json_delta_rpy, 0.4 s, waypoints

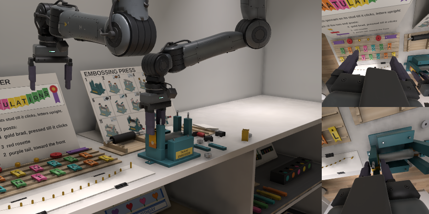R 192 0 107, 0 0 -100, 0 -100 0, 33. L 400 246 253, 10 0 -99, -29 -96 -3, 94. Base. Camera -635 790 413, 70 -69 -20, -70 -71 1

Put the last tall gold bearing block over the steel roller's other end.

{"right": {"position": {"x": -3.4, "y": -18.7, "z": 66.0}, "rotation": {"roll": 0.3, "pitch": 0.1, "yaw": -0.5}, "grip": 0.42}, "left": {"position": {"x": -0.5, "y": 0.4, "z": 0.2}}, "base": {"forward": 0.0, "left": 0.1, "turn_left": 0.0}}
